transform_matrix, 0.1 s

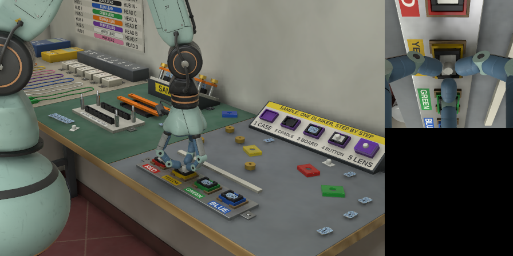R 291 -159 828, 0 0 -100, 87 -50 0, 17, tips 0 -17 132, 14 8 133, -14 8 132. Base. Camera -369 -965 1327, 60 71 -36, 76 -65 0
matrix: 0.497 0.868 -0.003 0.291 0.868 -0.497 0.003 -0.159 0.001 -0.004 -1.000 0.828; gripper: 0.017; thumb: 0.000 -0.017 0.132; index: 0.014 0.008 0.133; middle: -0.014 0.008 0.132
base: 0.000 0.000 0.000

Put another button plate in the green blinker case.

matrix: 0.489 0.872 -0.003 0.291 0.872 -0.489 0.003 -0.159 0.001 -0.004 -1.000 0.842; gripper: 0.018; index: 0.015 0.008 0.133; middle: -0.015 0.009 0.132
